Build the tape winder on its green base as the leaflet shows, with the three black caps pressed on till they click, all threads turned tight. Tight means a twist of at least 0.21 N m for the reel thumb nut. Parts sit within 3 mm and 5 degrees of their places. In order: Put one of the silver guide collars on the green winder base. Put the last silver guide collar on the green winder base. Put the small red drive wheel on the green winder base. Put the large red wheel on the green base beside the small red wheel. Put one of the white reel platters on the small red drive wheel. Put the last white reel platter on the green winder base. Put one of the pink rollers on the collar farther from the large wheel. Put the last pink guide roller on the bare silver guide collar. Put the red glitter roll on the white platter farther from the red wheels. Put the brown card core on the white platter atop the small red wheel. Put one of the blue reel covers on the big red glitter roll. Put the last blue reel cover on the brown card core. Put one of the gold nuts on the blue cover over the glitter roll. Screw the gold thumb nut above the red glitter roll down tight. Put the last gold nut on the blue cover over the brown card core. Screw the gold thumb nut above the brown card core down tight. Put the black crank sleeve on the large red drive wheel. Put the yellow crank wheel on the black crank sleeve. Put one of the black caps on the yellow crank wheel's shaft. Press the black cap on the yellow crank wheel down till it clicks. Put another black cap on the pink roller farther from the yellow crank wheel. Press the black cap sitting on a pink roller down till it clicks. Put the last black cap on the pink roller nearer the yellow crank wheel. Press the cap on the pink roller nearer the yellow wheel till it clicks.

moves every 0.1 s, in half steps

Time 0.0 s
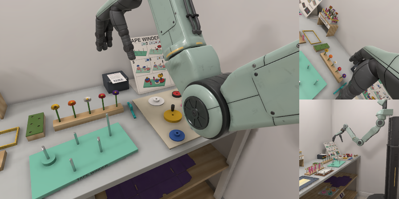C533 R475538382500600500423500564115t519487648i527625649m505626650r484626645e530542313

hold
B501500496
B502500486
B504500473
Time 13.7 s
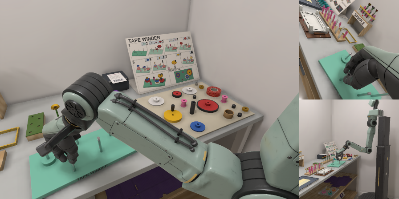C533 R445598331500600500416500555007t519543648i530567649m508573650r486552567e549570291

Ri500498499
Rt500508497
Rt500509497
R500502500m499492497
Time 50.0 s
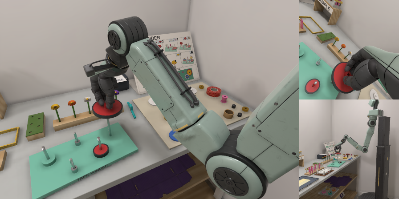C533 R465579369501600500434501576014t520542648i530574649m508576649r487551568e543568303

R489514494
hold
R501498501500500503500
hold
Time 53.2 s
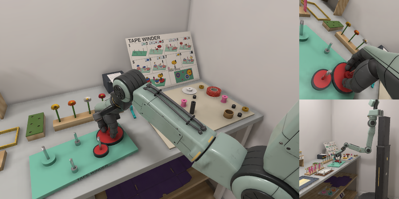C533 R465609368500600500434500575030t520533648i530582650m508583650r487549573e553571295

Ri500503500m500501500r500499507
Ri500499500m500499500r500500505
Ri500497500m500498500r500500503
Rt500499500m500497500
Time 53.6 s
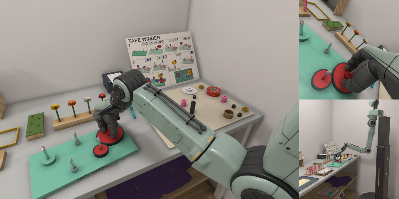C533 R465609368500600500434500575030t520532649i530581650m508582650r487549579e553571295

Rm500498500r500500501
R500498500
R500482500
R500462500
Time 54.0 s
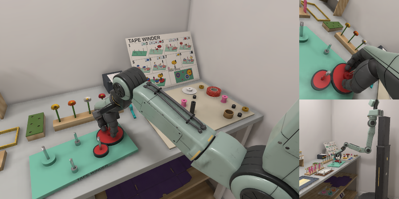C533 R465606368500600500434500575029t520532649i530580650m508580650r487549580e552571295

R500440500
R500426500
R499422501
R499432501
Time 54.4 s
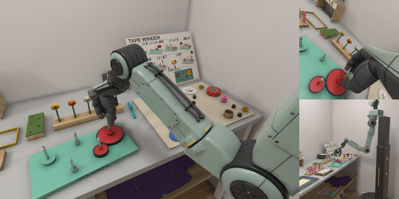C533 R465591368500600500434499575029t520532649i530580650m508580650r487549580e549570298

R500448500
R500464500
R500482500
hold
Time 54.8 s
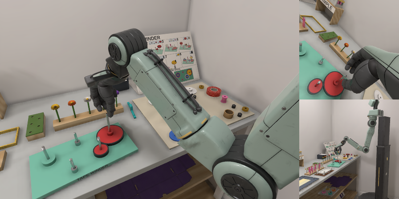C533 R465584368500600500434500575029t520532649i530580650m508580650r487549580e546569301

hold
R500500500
hold
Rt500496501i500507502m500496497
Rt499482502i497521503m499481483
Rt500468502i496534501m499473462
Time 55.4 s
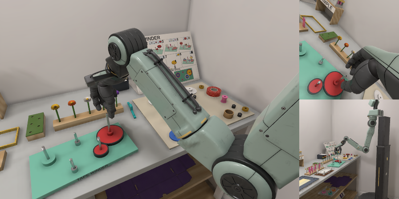C533 R465584368500600500434500575041t519520651i529596653m507566638r487549580e546569301

Rt501465499i493532498m500481455
Rt501474496i493523495m501493462
Ri494511497
Rm500500491
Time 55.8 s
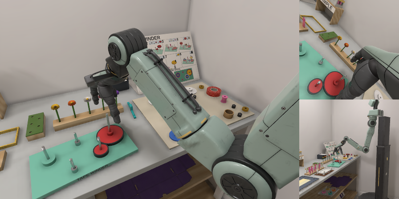C533 R465584368500600500434500575080t520489648i521625649m508553593r487549580e546569301

Rm500500497
R501498501t499506501i499498500
R512492511500502500500t499510501i499496501
R526486525500506500500t500512501i500494501
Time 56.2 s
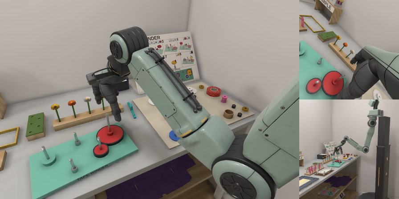C533 R466583370500600500435500576070t519496649i519618650m508553590r487549580e546569301

R547494546500512500500t500511500i500494500
R565508563500518500500t500510500i500494499
R574516571500520500500t500510499i500497498
R574518571501520499500t500509496
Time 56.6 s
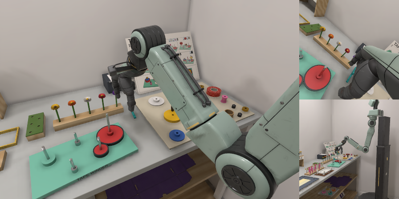C533 R480585384500600500445500584052t519509648i520609650m508553590r487549580e548569303

R573518569501520499500t501511488i500497499
R573516569501520499500t502511483i500494500
R574516571501518499500t501505488i499491495
R574516571501518499500t501504492i500490490
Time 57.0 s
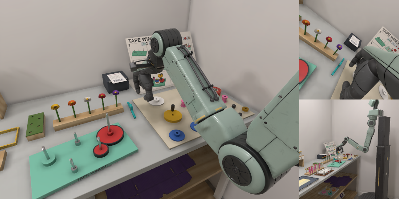C533 R497588399500600500458500591036t521521632i519599647m508553590r487549580e551569306

R574516571501520499500i502490485
R574516571501520499500i503491486
R573516572501520499500t500504498i499500503m500500499
R571516570501520499500t500499499i499502501
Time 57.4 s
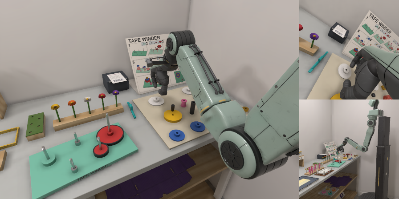C533 R513592414500600499472501596028t522525628i520592638m508553589r487549580e553568312

R573518569501520499500t500499500i501498495
R574516571501520499500t500500503i501495496m500500499r500500499
R573516572501520499500t500507500i501492497m500500496r500500496
R571516570501520499500t500500499i500500498m500500501r500500501
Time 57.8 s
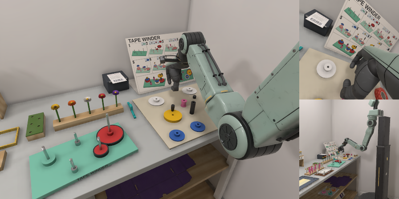C533 R529596430500600499486501599023t522527629i522585633m508553587r487549577e555566320

R571516570503520500500t500499500i500501499m500500501r500500501
R573516572503518500500t500497500i500503499m500500503r500500502
R574516571501518499500t500498500i500501499
R571516570501520499500
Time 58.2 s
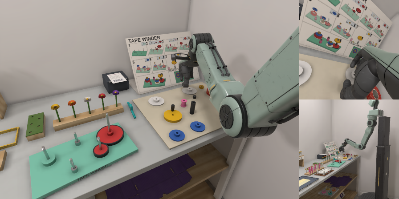C533 R543599443500600499499501600027t522524629i522588631m508553590r487549579e558562331

R567514566501520499500
R559514560501516499500
R540520542501510499500
R520524522501506499500
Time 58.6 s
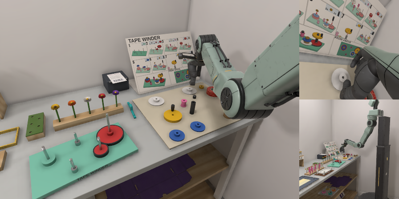C533 R556603456499600499510501599028t522524629i522588630m508553590r487549579e561556341

R507516507
hold
hold
hold
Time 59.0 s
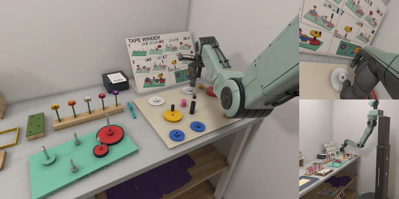C533 R557605457500600500512500599028t522524629i522588630m508553590r487549579e561556341

R500516500t500502500i500499500
R500532500i500498499m500500499
R499542499i500499500
R499544499t500501500i500498500
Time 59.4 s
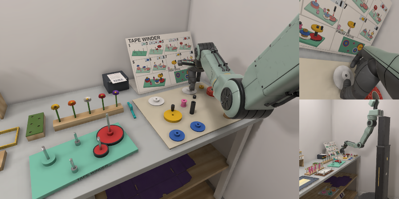C533 R557611457500600499512501599025t522525629i522587630m508553589r487549579e561556341

R500540500t500504500i500496501
R500528500t500502499i500498499
R500514500t501500500i500499500m500500501
Rt500501500
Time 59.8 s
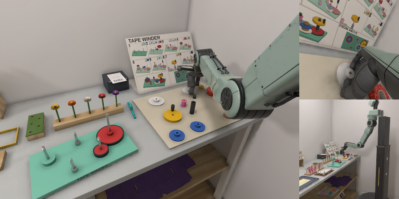C533 R557617457500600500512500599022t522527629i523584630m508553589r487549579e561556341

Ri500498500m500500499r500500499
Rt500503499i500496499m500500496r500500496
Rt501504499i501495499
Rt501504499i501495499m500500496r500500496
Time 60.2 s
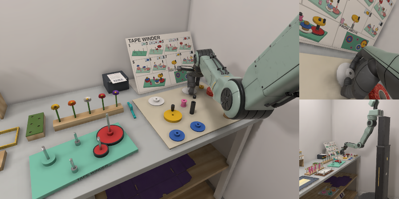C533 R557618457500600500512500599016t522531628i523580629m508553586r487549576e561556340

Rt500504499m500500496r500500497
Ri500497500r500500497
Rt500503500i500497500m501500496r500501497
Rt500504500i500496500m501500496r500501497
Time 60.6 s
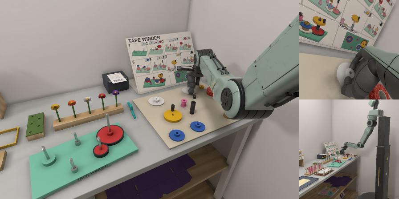C533 R557617457500600500512500599014t522533628i523578629m508553582r487549572e561556340

Rt500504499i500495499r500501497
Ri501495499m500500497r500501497
R500498500t501505499m500501497
R500476500r500501498
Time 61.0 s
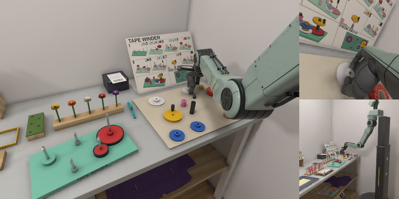C533 R557617457500600500512500599013t522533629i523578630m508553577r487550569e561556340

R499448499
R495420494
R488404487500496500500
R474400475500492500500
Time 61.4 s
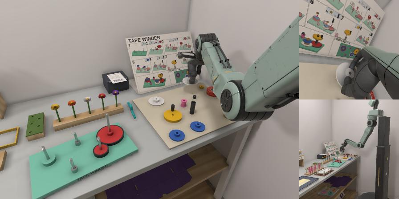C533 R555599455500600501510499600014t523533629i524578630m509554576r487551567e560557339

R464408463500490500500
R452424446497488500500
R441440435497484500500
R432458427497482500500
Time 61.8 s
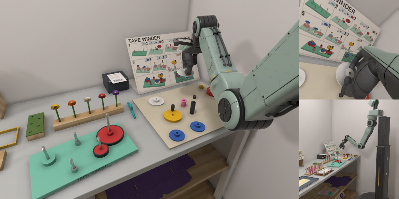C533 R544583443500600501500499600014t523533629i524578630m509554576r487551567e558560334

R428474422497480500500
R425488419499480501500
R425498419499480501500
R427502418497478500500
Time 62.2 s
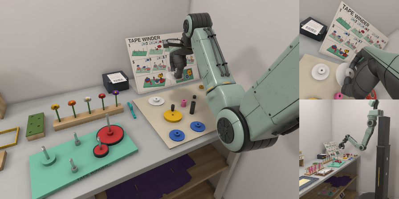C533 R530581427500600501487499599014t523533629i524578630m509554576r487551567e554564323

R427502418497478500500
R425502419499480501500
R424502418499480501500
R424502418499480501500
